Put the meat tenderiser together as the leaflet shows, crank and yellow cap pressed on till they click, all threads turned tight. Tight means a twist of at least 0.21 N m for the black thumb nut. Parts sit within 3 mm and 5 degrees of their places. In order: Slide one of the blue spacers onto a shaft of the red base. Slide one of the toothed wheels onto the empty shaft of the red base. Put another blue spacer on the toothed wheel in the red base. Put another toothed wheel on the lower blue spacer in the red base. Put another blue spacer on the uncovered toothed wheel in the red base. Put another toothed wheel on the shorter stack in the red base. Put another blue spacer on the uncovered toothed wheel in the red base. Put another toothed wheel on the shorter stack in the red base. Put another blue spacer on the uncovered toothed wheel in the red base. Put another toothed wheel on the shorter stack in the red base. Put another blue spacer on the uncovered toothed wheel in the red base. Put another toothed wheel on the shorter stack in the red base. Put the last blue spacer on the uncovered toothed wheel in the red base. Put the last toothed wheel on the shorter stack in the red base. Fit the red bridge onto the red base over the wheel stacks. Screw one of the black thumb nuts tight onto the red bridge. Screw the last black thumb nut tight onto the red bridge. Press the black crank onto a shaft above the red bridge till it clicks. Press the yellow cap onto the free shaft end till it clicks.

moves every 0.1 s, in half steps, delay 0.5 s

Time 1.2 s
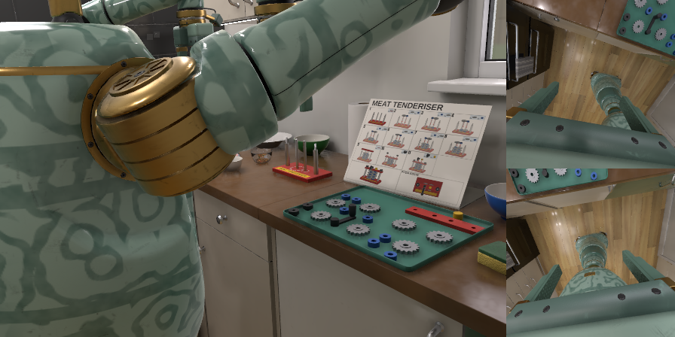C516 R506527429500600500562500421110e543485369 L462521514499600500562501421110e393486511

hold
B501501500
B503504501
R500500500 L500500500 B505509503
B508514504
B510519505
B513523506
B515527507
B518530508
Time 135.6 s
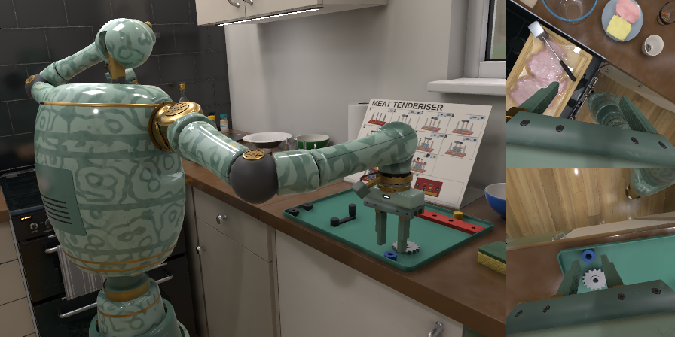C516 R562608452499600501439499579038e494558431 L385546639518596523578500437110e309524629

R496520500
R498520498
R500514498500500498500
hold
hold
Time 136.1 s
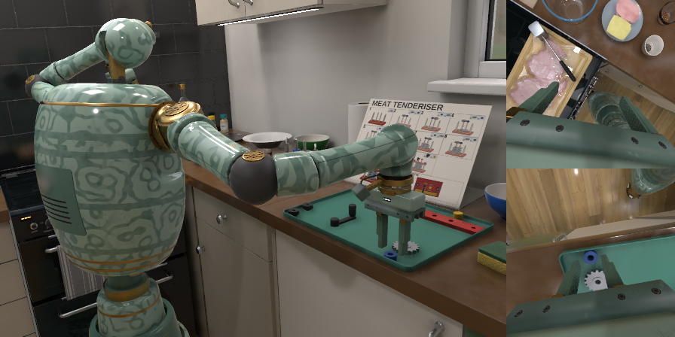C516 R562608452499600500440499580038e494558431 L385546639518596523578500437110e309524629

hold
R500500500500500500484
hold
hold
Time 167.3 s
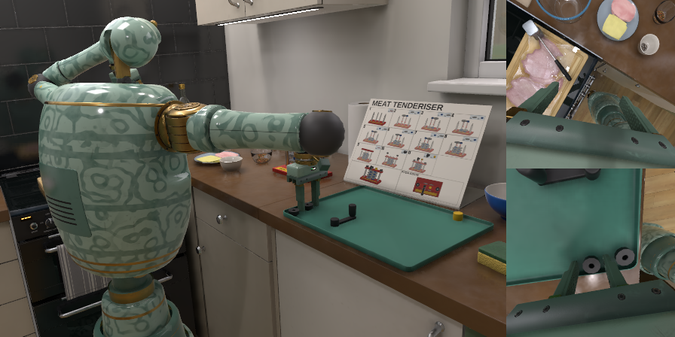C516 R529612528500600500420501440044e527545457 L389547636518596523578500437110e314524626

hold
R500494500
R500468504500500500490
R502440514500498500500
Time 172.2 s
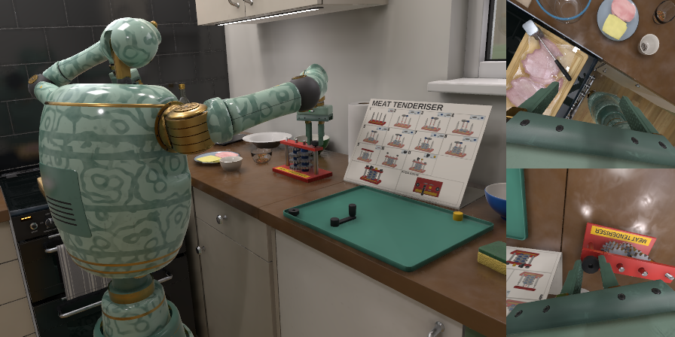C516 R545583600500600501420499561029e527534529 L389546636518596523578500437110e314524626

R498500500500608502500
R498500500500610500500
R498500500500610500500
R498500500500610500500
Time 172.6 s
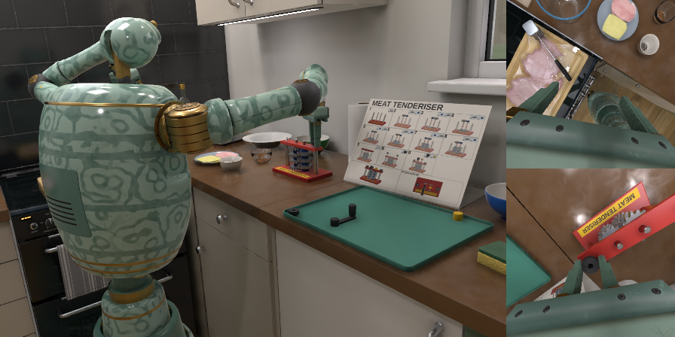C516 R545583600500600501490499599029e527536530 L389547636518596523578500437110e314524626

R498500500500610500500e500522500
R496500500500610502500
R496500500500608502500
R496500500500602500500
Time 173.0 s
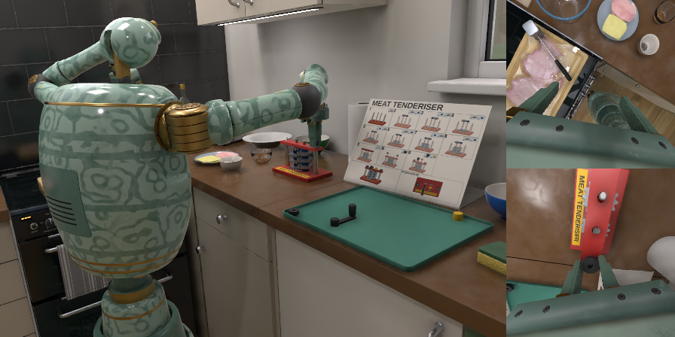C516 R545583599500600501565500576029e527538530 L389547636518596523578500437110e314524626

R498500500500564500500
hold
R498500500500504500500
hold
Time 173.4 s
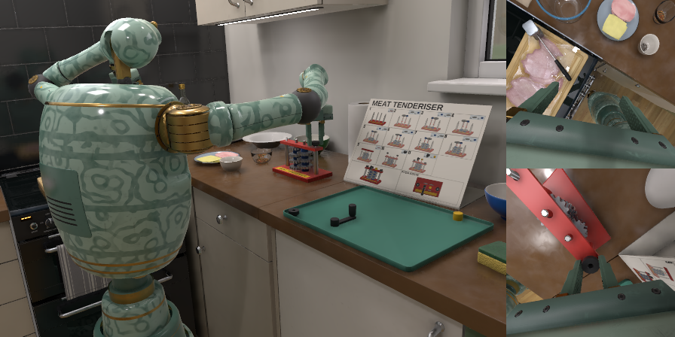C516 R545583599500600501600500505029e527542530 L389547637518596523578500437110e314524626

hold
R498500500500498500510
R498498500500490500508
R498498500500452500500
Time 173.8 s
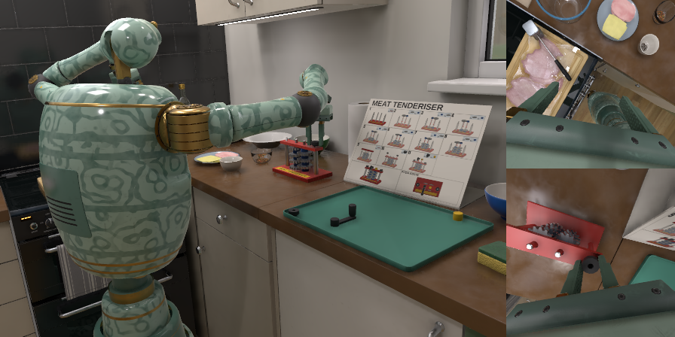C516 R545583599500600501590500457029e527543531 L389546636518596523578501437110e314524626

R500498498502412500500
R500498498502392500500
R500500498500386500500
R500498500500388500500
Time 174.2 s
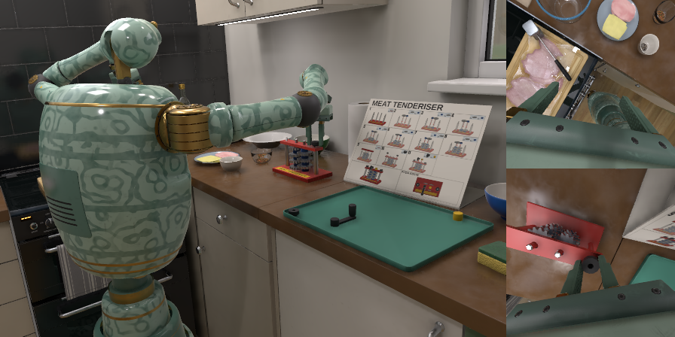C516 R545583600500600501590501457038e527543531 L389546636518596523578501437110e314524626

R500498500500388500500
R500498498500388500500
R500498498500388500500
R500500500500388500500
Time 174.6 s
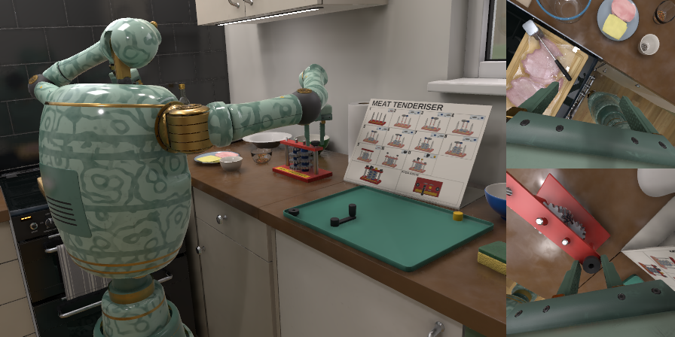C516 R544583600500600501599500510037e528541530 L389546636518596523578500437110e314524626

R500500500500388500500
R500498500502388500500
R500498498502388500500
R500498498500388500500
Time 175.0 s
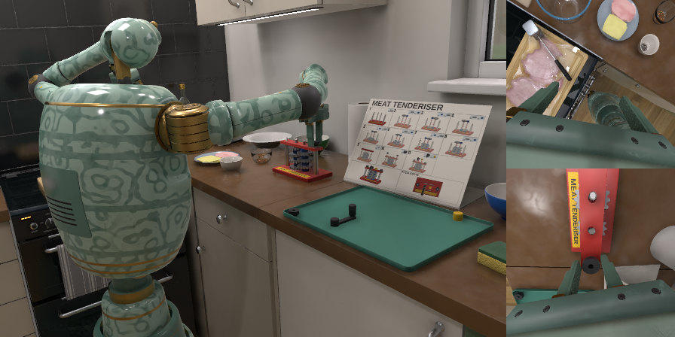C516 R545583600499600501559500581037e527538530 L389547636518596523578500437110e314524626

R498500498500386500500
R500498500502386500500
R500498500500388500500
R500498500500388500500
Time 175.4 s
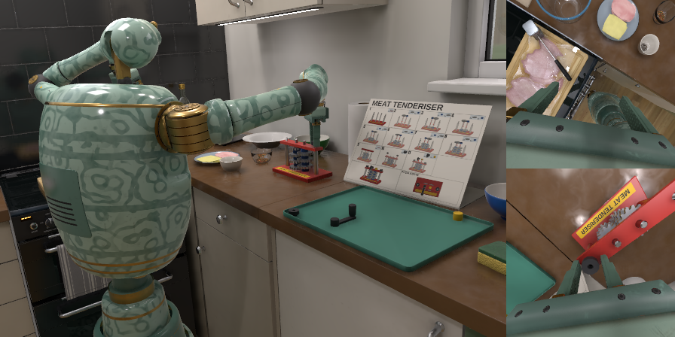C516 R545583600499600501480499598037e527535530 L389547637518596523578500437110e314524626

R498500498500388500500
R500500498502386500500
R500498498502386500500
R500498498500388500500e500500500
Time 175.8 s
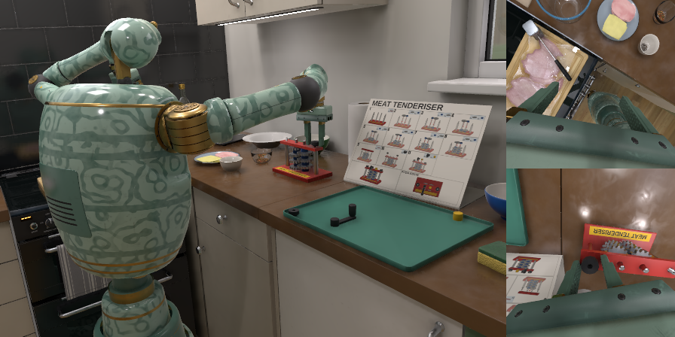C516 R545583600499600501414499550037e527533529 L389547637518596523578500437110e314524626

R500498500500388500500
R500500500500386500500
R500498500500394500500
R500498498500434500500
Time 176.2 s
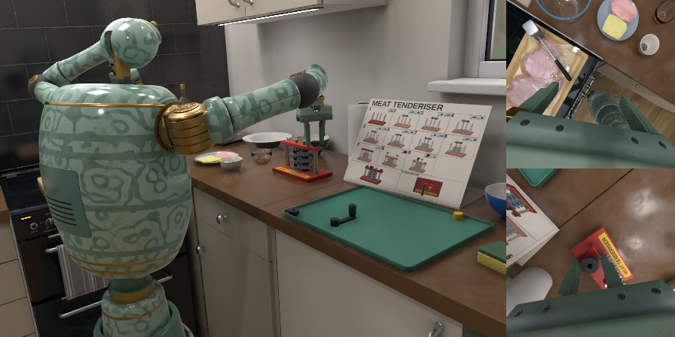C516 R544584600499600501405500470037e527531529 L389547637518596523578500437110e314524626

hold
R500500500
R500500500500500500500
hold
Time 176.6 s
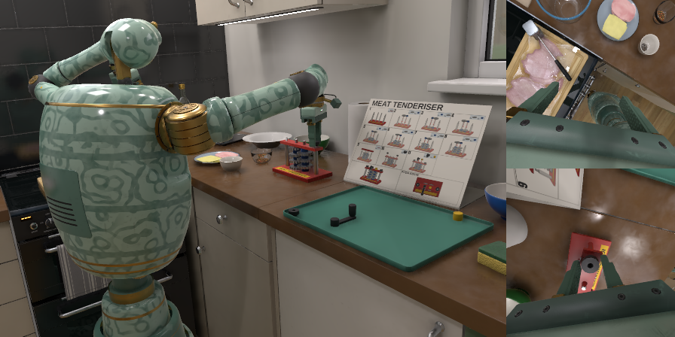C516 R545583600499600501459501409037e526530529 L389547637518596523578500437110e314524626

hold
R500498498500500500486
hold
hold
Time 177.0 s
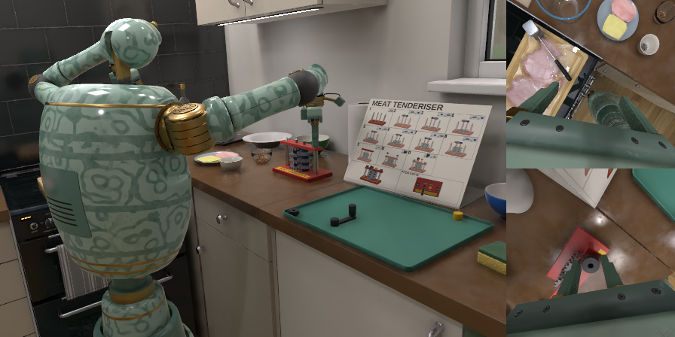C516 R545583600499600501487501401037e526529530 L389547636518596523578500437110e314524626

hold
R498500500500508500500
R498500500500544500500
R498500500500584500490
R498500500500602500500
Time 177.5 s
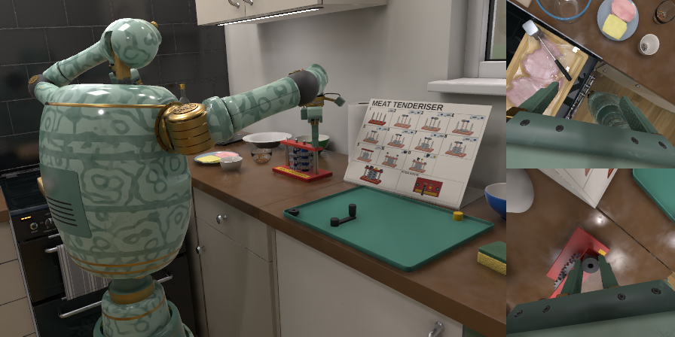C516 R545583600499600501488501401028e526529530 L389547636518596523578500437110e314524626

R498500498500606500500
R498500498500608500500
R498500498500606500500
R498500500500606500500
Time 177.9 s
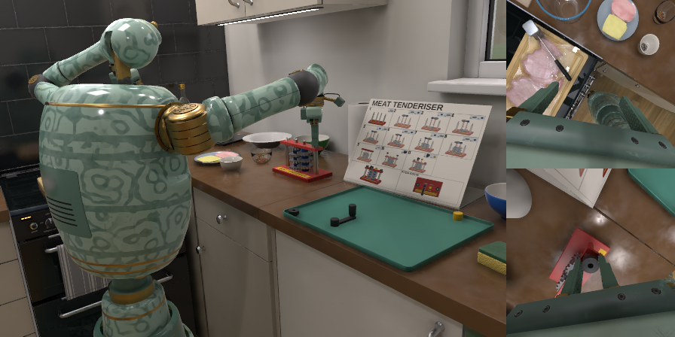C516 R545583600499600501474501403028e526530530 L389546636518596523578501437110e314524626

R498500500500608502500
R498500500500606502500
R498500498500608500500
R498500498500608502500
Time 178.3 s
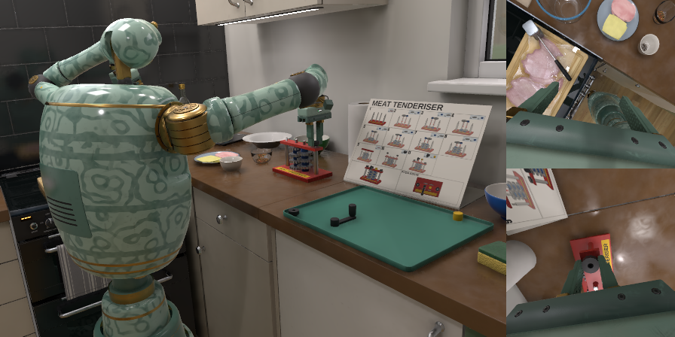C516 R545583600500600501414500449028e527531529 L389547637518596523578500437110e314524626

R498500498500606502500
R498500500500606500500e500518502
R496500500500608502500
R496500500500608502500
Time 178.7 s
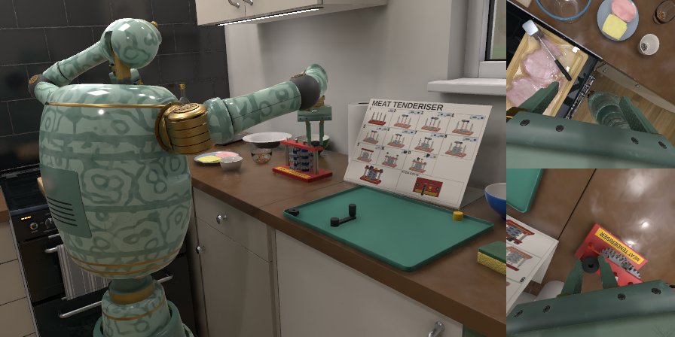C516 R545583600500600501403500526028e527532529 L389547636518596523578500437110e314524626

R496500500500606500500
R496500500500608500500
R496500500500608502500
R496500500500606502500
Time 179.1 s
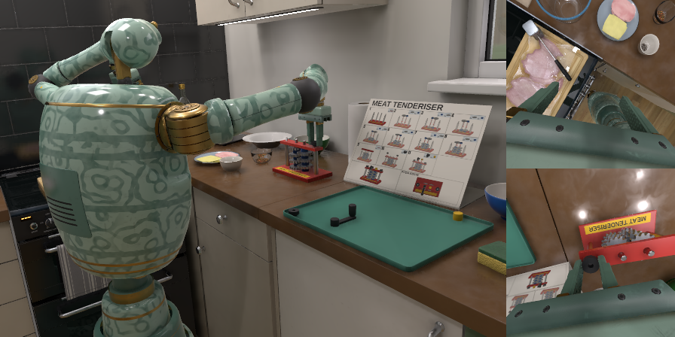C516 R545583600500600501450499587028e527535530 L389546637518596523578500437110e314524626

R496500500500606500500
R496500500500606500500
R496500500500608502500
R496500500500608502500
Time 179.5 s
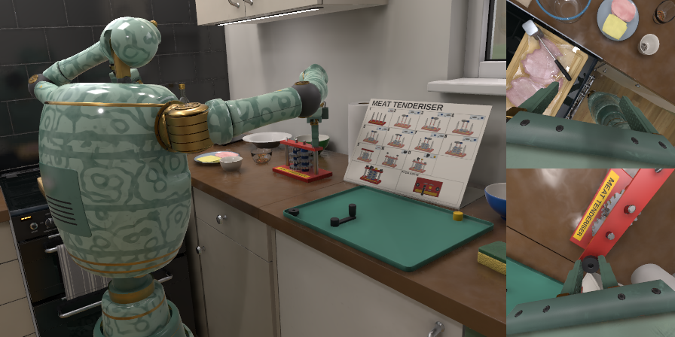C516 R545583599500600501528499596028e527537530 L389547636518596523578501437110e314524626

R496500500500606500500
R496500500500606500500
R496500500500600502500
R496500500500564500500
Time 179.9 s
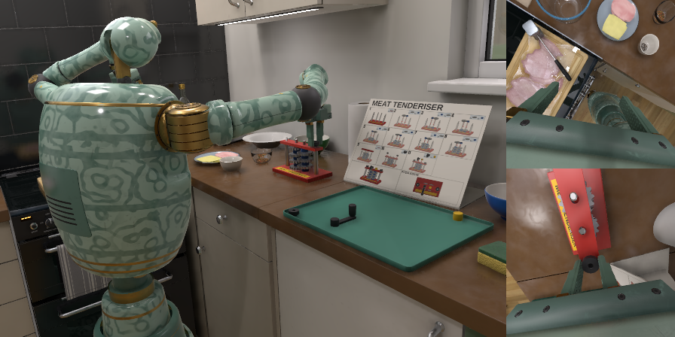C516 R545584599500600501588500547028e527540530 L389547636518596523578501437110e314524626

hold
hold
hold
R498500500500500502510
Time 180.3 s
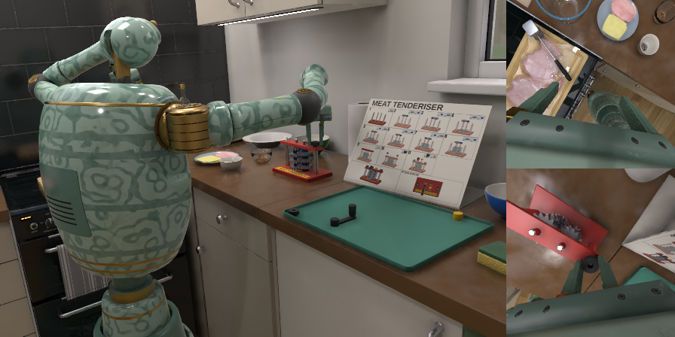C516 R545584599500600501595500470028e527542530 L389546636518596523578501437110e314524626

R498500500500500500509
R498500500500498500500
hold
R500498498500476500500
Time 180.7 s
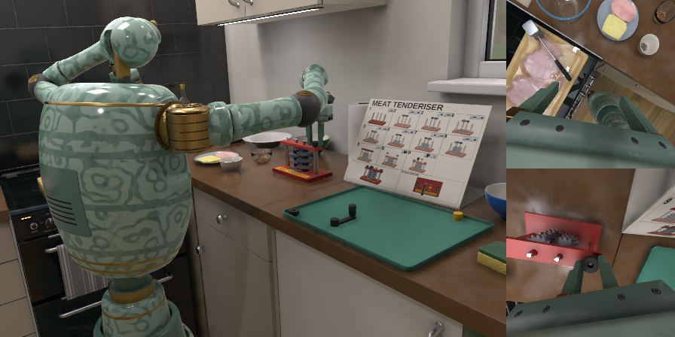C516 R545584599500600501583501445028e527543531 L389546636518596523578501437110e314524626

R500498498500434500500
R500498500502402500500
R500498500502392500500
R500500498500390500500
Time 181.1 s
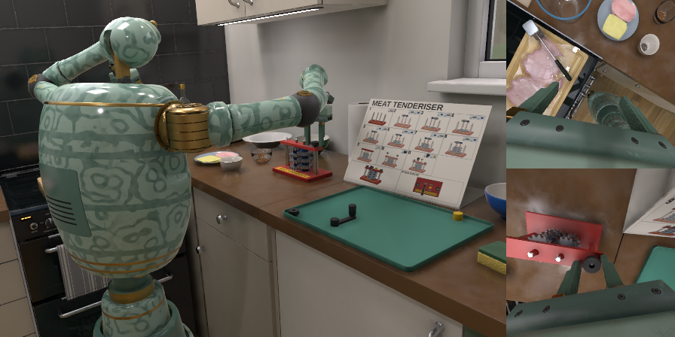C516 R544584600499600501583501445037e527543531 L389547637518596523578500437110e313524626

R500500498500392500500
R500498500500392500500e500494498
R500498500502392500500
R500498500500392500500
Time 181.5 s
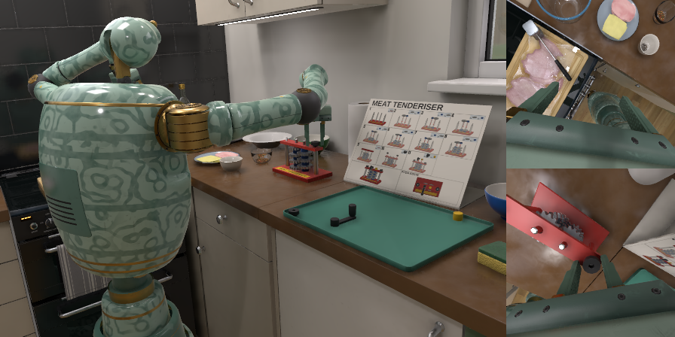C516 R545584600499600501600501494037e527542530 L389547637518596523578500437110e314524626

R500496498500392498500
R498498498502390500500
R500500500502392500500
R502500500500392500500
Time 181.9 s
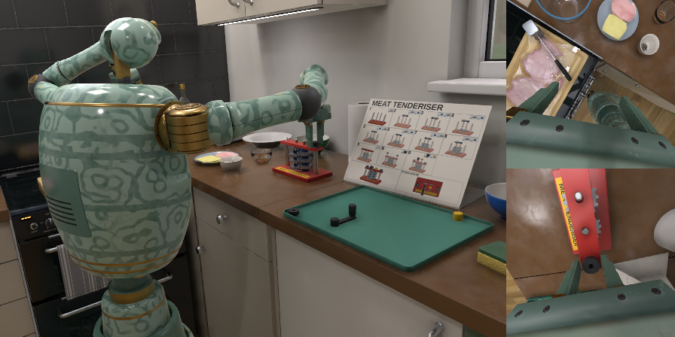C516 R545584600499600501573500568037e527539530 L389547636518596523578500437110e314524626

R500498500500392500500
R498498500500392500500
R498500498502392500500
R500498498502390500500
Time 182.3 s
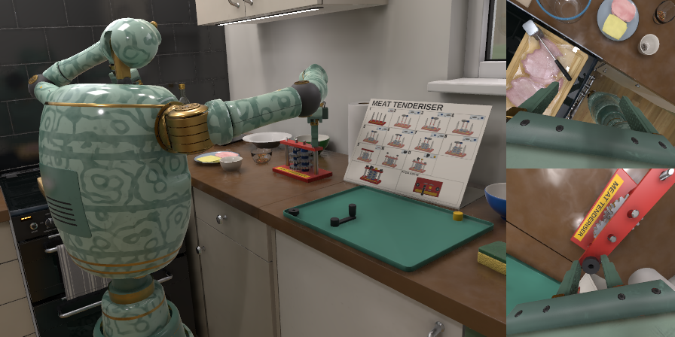C516 R544584600499600501501499600037e528537530 L389546636518596523578500437110e314524626

R500498498500392500500
R500498500500392500500
R500498500500392500500
R500498500502392500500
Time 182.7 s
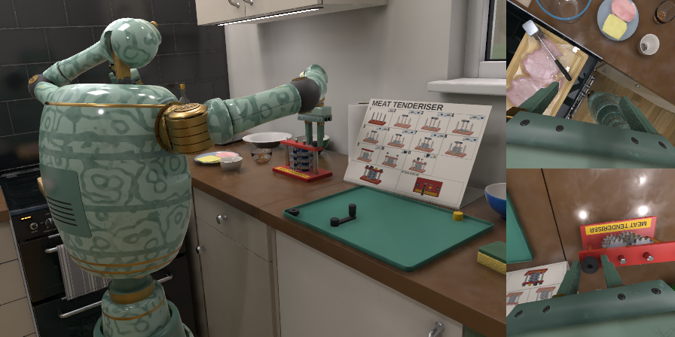C516 R544584600499600500429499570037e527534530 L389547636518596523578500437110e314524626

R500500498502392500500
R500500498500392500500
R500498500500392500500
R500498500500390500500
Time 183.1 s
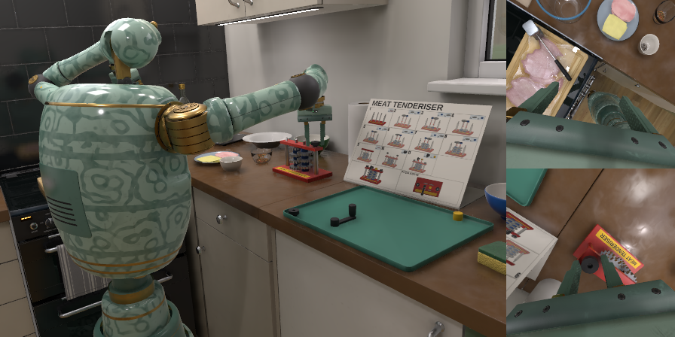C516 R545584600499600501400499497037e527532530 L389547637518596523578500437110e314524626

R500500498500390500500
R500500498500392500500
R500498500500394500500
R500498500500416500500
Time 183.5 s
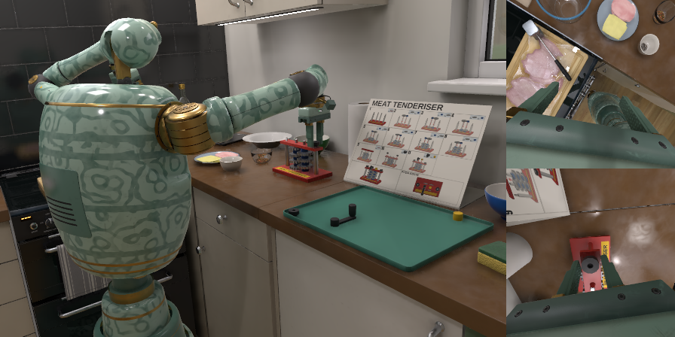C516 R545584600499600501433500426037e526530529 L389546636518596523578500437110e314524626

R500498498500458500500
hold
R500500498500500500500
hold
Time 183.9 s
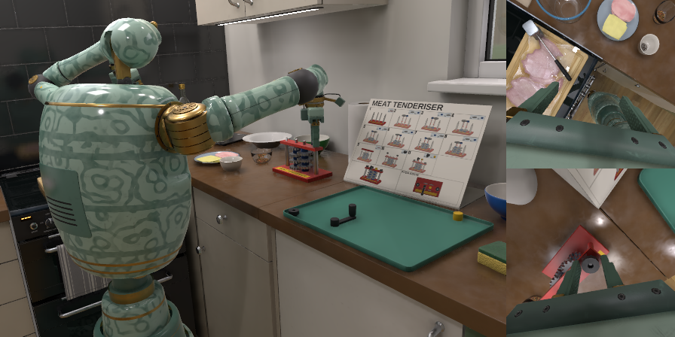C516 R545584600499600501507501400037e526529530 L389547636518596523578500437110e314524626

R498500500
hold
hold
hold
R498498498500500500485
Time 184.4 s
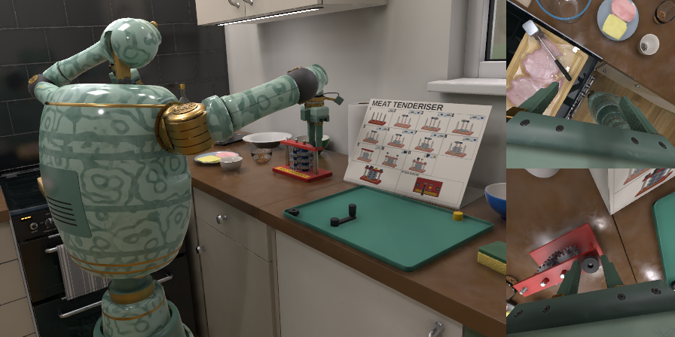C516 R545584599499600501535501406037e526528530 L389547636518596523578500437110e314524626

hold
hold
hold
R498498500500524500492
R498498500500566500500
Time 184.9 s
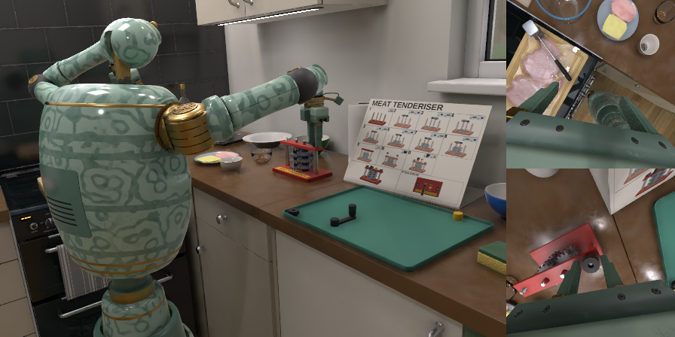C516 R544584600499600501535501406036e526528530 L389547636518596523578500437110e314524626

R498498500500596500500
R498498500500606500500e504516500
R498498500500610500500
R498498498500608500500
R498498498500608500500
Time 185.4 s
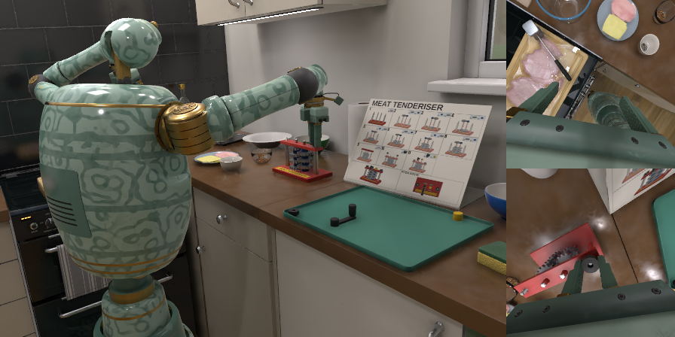C516 R544584599499600500529501404027e526528530 L389547636518596523578500437110e314524626

R498498498500608500500
R498498498500610500500
R498498498500610500500
R496498498500608500500
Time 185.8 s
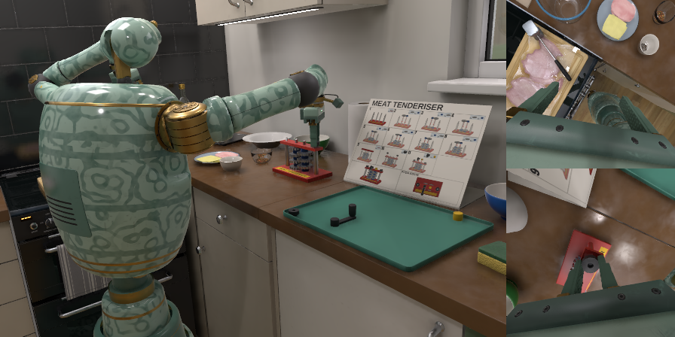C516 R545584600499600501455500411027e526530530 L389546636518596523578501437110e314524626

R496498498500608500500
R496498498500608502500
R496498498500608502500
R496498498500608500500
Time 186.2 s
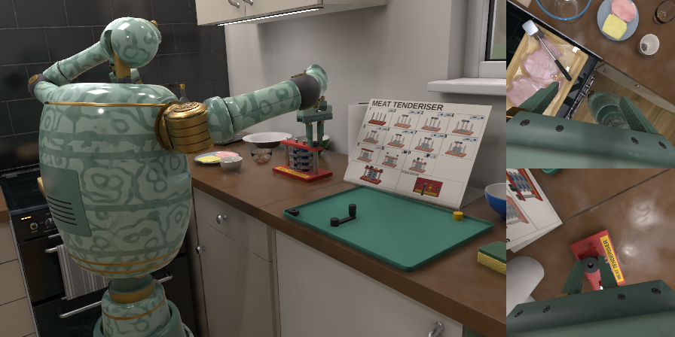C516 R545584600500600501404500471027e527532529 L389547637518596523578500437110e314524626

R494498499500608502500
R494498499500610502500
R494498499500610502500
R494498499500608502500
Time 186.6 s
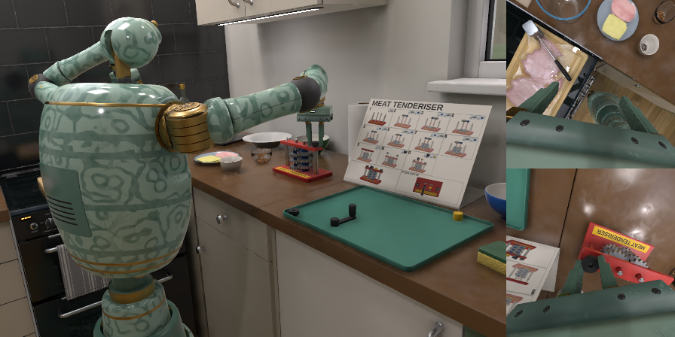C516 R545584600500600501413499549027e527534529 L389547637518596523578501437110e314524626

R494498499500608502500
R494498501500608502500
R494500501500608502500
R494500501500608502500
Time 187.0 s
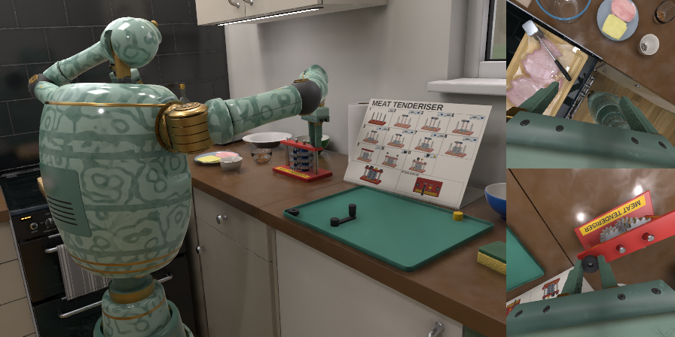C516 R545584600500600501475499597027e527535529 L390547637518596523578501437110e314524626

R494500501500610502500
R494500501500608502500
R494500503500606502500
R494500503500608500500e498522504
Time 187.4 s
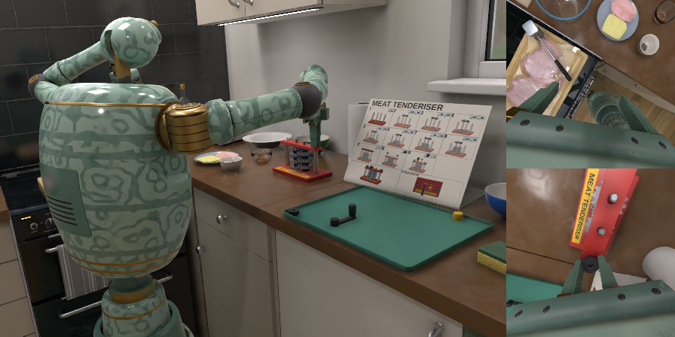C516 R545584599500600501553499585027e527538530 L389547636518596523578501437110e314524626

R494500503500610500500
R496500502502586500500
R496500502502542500500
hold
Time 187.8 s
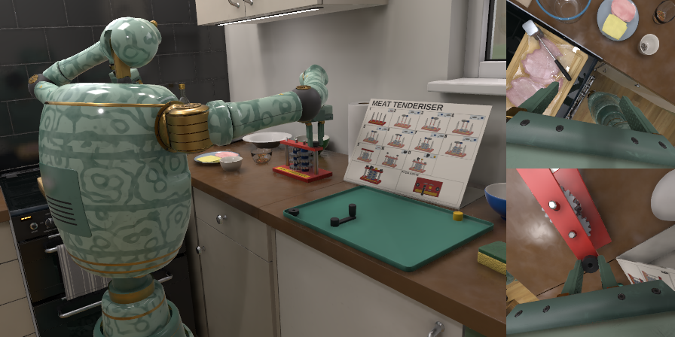C516 R545584599500600500598500521027e527540530 L389547636518596523578501437110e314524626

hold
R496498502500498500510
hold
hold
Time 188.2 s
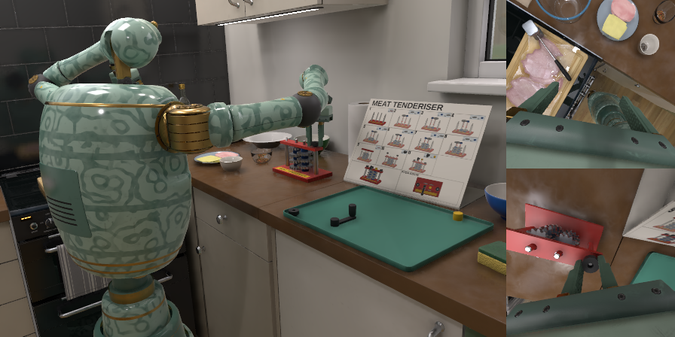C516 R545584599500600500586501449027e527544531 L389546636518596523578501437110e314524626

R500500498
R502500498502492500500
R500500498502454500500
R500500498500412500500
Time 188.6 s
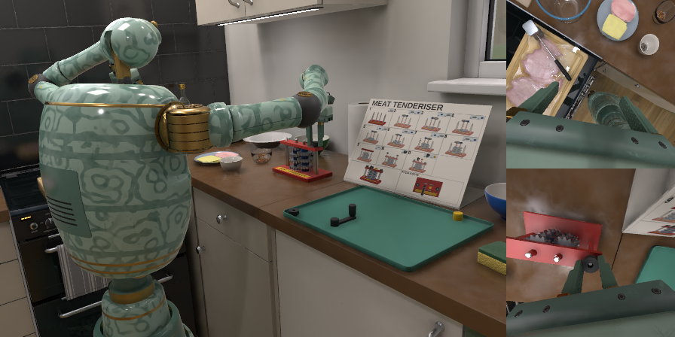C516 R545584599499600500583501444032e527544531 L389546636518596523578501437110e314524626

R500498500500392500500
R500498500500388500500
R500498498500388500500
R500498498500386500500
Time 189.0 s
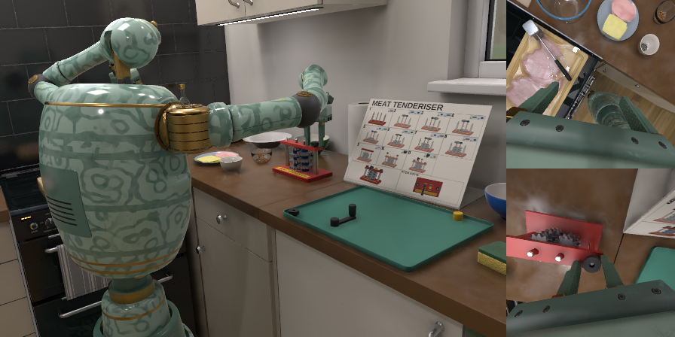C516 R544584600500600501585501447037e527544531 L389547636518596523578500437110e314524626

R498498500500386500500
R500498500502388500500
R500500500502388500500
R500500498500388500500
